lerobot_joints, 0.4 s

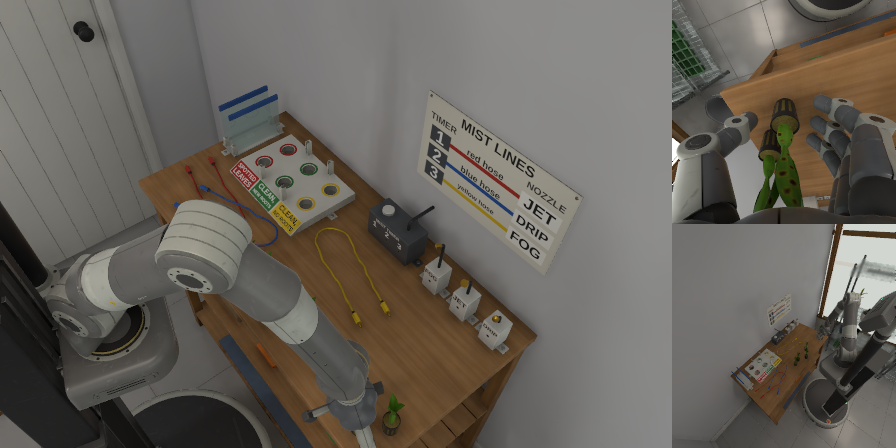R joints 45 40 11 120 -14 17 -117, 466 -269 49, 14 -1 -99, 9 100 0, 72, tips 0 -48 176, 30 46 178, 0 47 178, -30 46 178. Torso joints 876. Camera 240 -674 1258, 25 59 -77, 92 -39 0
{"j1.pos": 45.5, "j2.pos": 40.0, "j3.pos": 10.8, "j4.pos": 119.5, "j5.pos": -14.0, "j6.pos": 16.9, "j7.pos": -117.3, "grip.pos": 47, "thumb_x.pos": 0.0, "thumb_y.pos": -48.1, "thumb_z.pos": 175.7, "index_x.pos": 30.3, "index_y.pos": 46.1, "index_z.pos": 178.1, "middle_x.pos": 0.0, "middle_y.pos": 46.8, "middle_z.pos": 177.9, "ring_x.pos": -30.3, "ring_y.pos": 45.8, "ring_z.pos": 177.7, "t1.pos": 876.5}

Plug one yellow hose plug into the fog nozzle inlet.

{"j1.pos": 47.2, "j2.pos": 35.1, "j3.pos": 12.9, "j4.pos": 120.3, "j5.pos": -14.6, "j6.pos": 21.9, "j7.pos": -118.9, "grip.pos": 47, "thumb_x.pos": 0.0, "thumb_y.pos": -48.2, "thumb_z.pos": 175.7, "index_x.pos": 30.3, "index_y.pos": 45.6, "index_z.pos": 178.0, "middle_x.pos": 0.0, "middle_y.pos": 47.3, "middle_z.pos": 177.6, "ring_x.pos": -30.3, "ring_y.pos": 45.4, "ring_z.pos": 177.6, "t1.pos": 876.5}
